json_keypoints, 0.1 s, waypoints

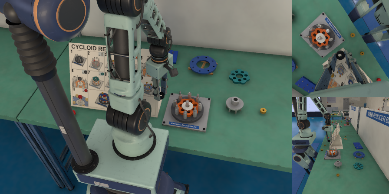R 309 -25 154, -2 2 -100, -92 40 3, 32. Base. Camera -479 -244 1024, 64 23 -74, 25 -96 -8
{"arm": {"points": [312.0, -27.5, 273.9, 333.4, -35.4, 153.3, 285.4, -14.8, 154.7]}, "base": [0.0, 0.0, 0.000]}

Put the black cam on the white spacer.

{"arm": {"points": [317.1, -48.3, 265.5, 323.8, -52.4, 145.3, 306.8, -41.0, 145.7]}, "base": [0.2, 0.5, 0.000]}
